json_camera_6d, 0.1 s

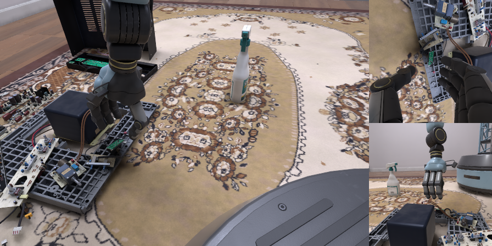R -176 2 641, -22 72 66, -83 -49 25, 58, tips 0 -49 176, 30 33 178, 0 33 178, -30 33 178. Camera 523, -3 -78 -63
{"arm": {"position": [-0.176, 0.002, 0.641], "rotation": [-0.507, 0.494, -0.707, -0.832, -0.493, 0.252], "gripper": 0.058, "thumb": [0.000, -0.049, 0.176], "index": [0.030, 0.033, 0.178], "middle": [0.000, 0.033, 0.178], "ring": [-0.030, 0.033, 0.178]}}

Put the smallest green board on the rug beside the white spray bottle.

{"arm": {"position": [-0.188, 0.020, 0.642], "rotation": [-0.528, 0.481, -0.700, -0.816, -0.515, 0.262], "gripper": 0.046, "thumb": [0.000, -0.037, 0.176], "index": [0.030, 0.030, 0.178], "middle": [0.000, 0.030, 0.178], "ring": [-0.030, 0.030, 0.178]}}
